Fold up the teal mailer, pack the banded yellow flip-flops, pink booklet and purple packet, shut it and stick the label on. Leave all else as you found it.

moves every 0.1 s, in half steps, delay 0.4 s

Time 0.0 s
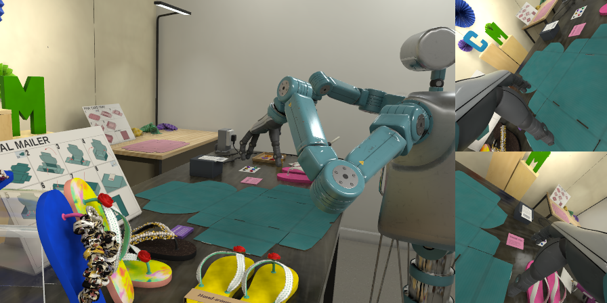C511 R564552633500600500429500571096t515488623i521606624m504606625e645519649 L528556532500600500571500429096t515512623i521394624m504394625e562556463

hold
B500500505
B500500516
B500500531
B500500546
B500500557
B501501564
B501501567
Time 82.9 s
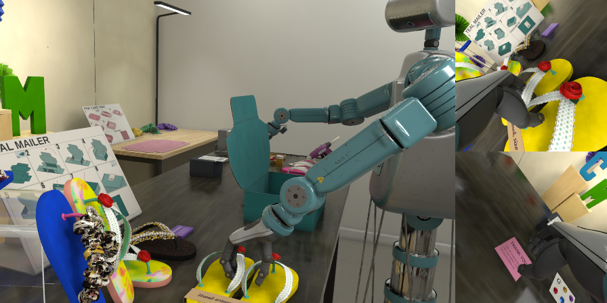C511 R537588666507600500400508505035t515522624i521572626m504572625e628530656 L514600444500600500592500461028t515477624i521432625m504435625e586503415

Lt500496500m500505500
Lt500496500m500505500
Lt500496500m500505500
Lt500496500m500505500
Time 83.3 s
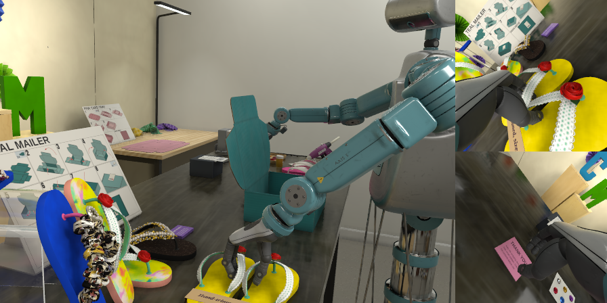C511 R537588666507600500400507505035t515522624i521572626m504572625e628530656 L514600444500600500592500461023t515473624i521430625m504441625e586503415

Lt500496500
Lt500499500m500501499
Lt501490497i500506499m500504498
Lt502481493i500513497m500507496
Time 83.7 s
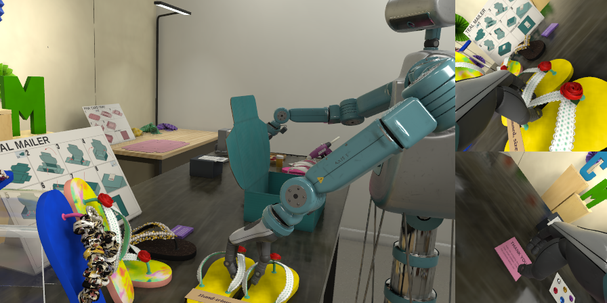C511 R537588666507600500400508505035t515522624i521572626m504572625e628530656 L514600444500600500592500461015t515468624i521430625m504447626e586503415

Lt502477491i500516496m500509495
Lt501486495i500509498
Lt501491497i500506499m501507497
hold
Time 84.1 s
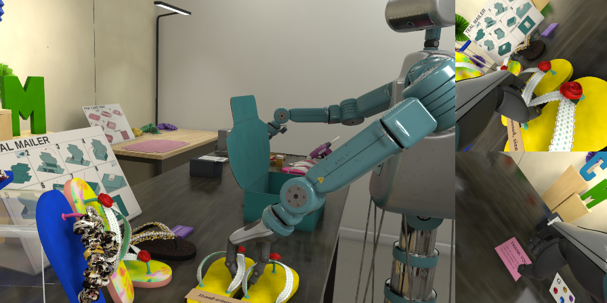C511 R537588666507600500400508505035t515522624i521572626m504572625e628530656 L514600444500600500592500461006t516462623i521434624m504448625e586503415

hold
hold
hold
L500488500
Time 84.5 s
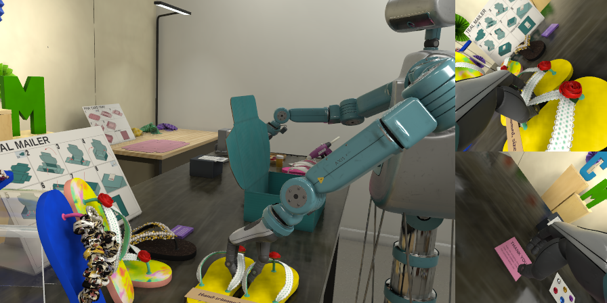C511 R537588666507600500400508505035t515522624i521572626m504572625e628530656 L514600445500600500592500461003t516461622i521435624m504450625e586503415

L500472500
L500448500
L500426500
L500408506t501489497i499508498
L505404516t501490496i500506498
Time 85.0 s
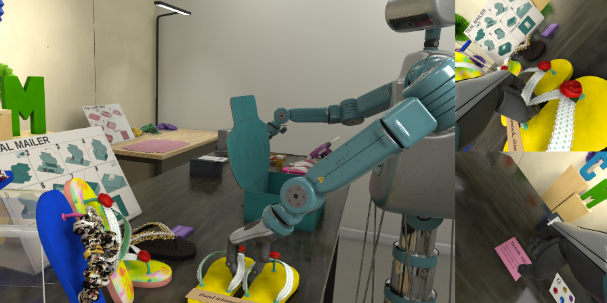C511 R537588666508600500400508505035t515522624i521572626m504572625e628530656 L514597444500600500592500461003t516461622i521435624m505451624e587503414

L516420543500498500500t501488495i500506498m500503498e533494487
L527440569i500505498m500504497
L532454587500498500500t500489496i499507498m500506498
L536462595501498498500i499508498
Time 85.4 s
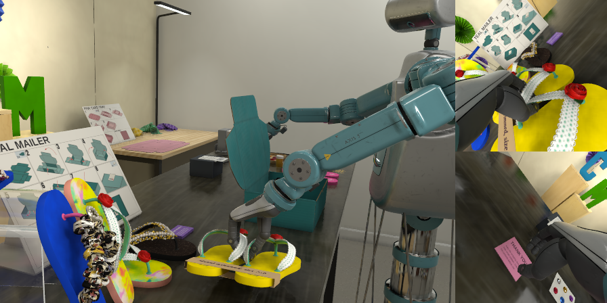C511 R537588666507600500400507505035t515522624i521572626m504572625e628530656 L514582445500600500592500461000t517455621i521441623m505453623e596498411

L536470599
L536478599t500489495i500510497m501505498
L536488601t500488495m501506498
L535496603
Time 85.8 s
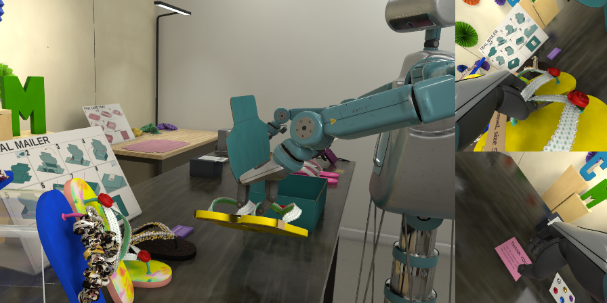C511 R537588666507600500400508505035t515522624i521572626m504572625e628530656 L520570460499600499593500462000t517451620i520441623m504455623e598498410

L535500603
L537500604500498500500t499486494
L537498604m499506496e409514558
L537498604e405510571
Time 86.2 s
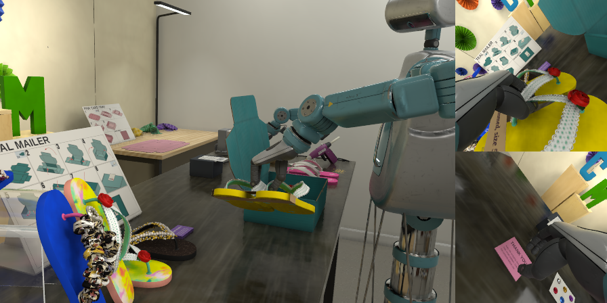C511 R537588666508600500400508505035t515522624i521572626m504572625e628530656 L528566481500600500593500463000t517452621i521443623m506455624e588500414

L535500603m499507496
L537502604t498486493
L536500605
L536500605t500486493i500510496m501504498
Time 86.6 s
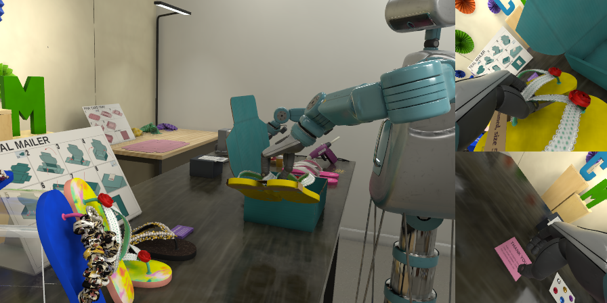C511 R537588666507600500400508505035t515522624i521572626m504572625e628530656 L536566503500600500593500464000t518453621i521443623m507456624e569503425

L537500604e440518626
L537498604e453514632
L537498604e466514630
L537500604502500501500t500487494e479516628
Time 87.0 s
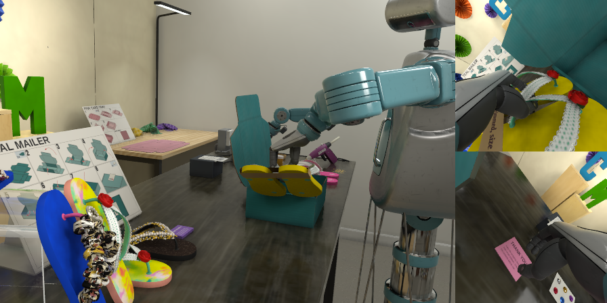C511 R537588665508600500400508505035t515522624i521572626m504572625e628530656 L544566526500600500593500464000t516452621i520443623m504458623e551508448

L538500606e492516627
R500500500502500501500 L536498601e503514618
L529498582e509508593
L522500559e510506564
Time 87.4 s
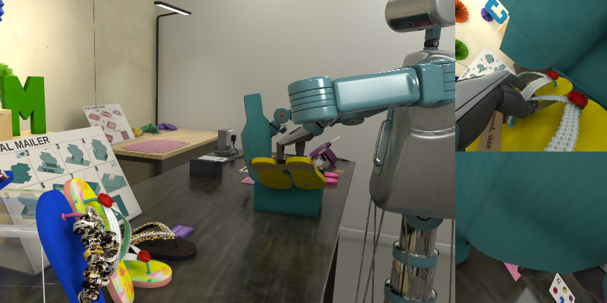C511 R537588666508600499400508505035t515522624i521572626m504572625e628530656 L551566547500600499593500464000t516451620i521443623m504459622e544512476

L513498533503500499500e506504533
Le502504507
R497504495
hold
